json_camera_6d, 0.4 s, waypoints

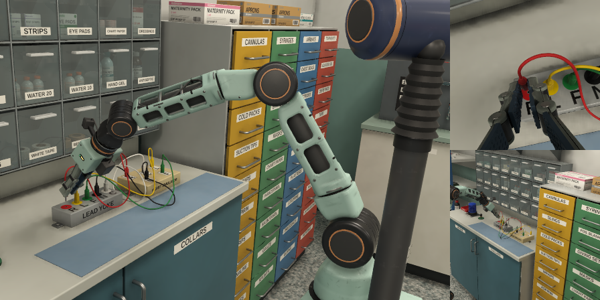R -400 98 1163, -61 60 52, 51 -21 84, 11. Base. Camera 1431, 6 -96 -29
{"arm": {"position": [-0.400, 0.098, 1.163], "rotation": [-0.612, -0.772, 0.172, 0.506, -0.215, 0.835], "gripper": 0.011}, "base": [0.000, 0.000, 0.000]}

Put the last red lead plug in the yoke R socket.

{"arm": {"position": [-0.400, 0.106, 1.165], "rotation": [-0.610, -0.775, 0.167, 0.507, -0.219, 0.834], "gripper": 0.000}, "base": [0.000, 0.000, 0.000]}
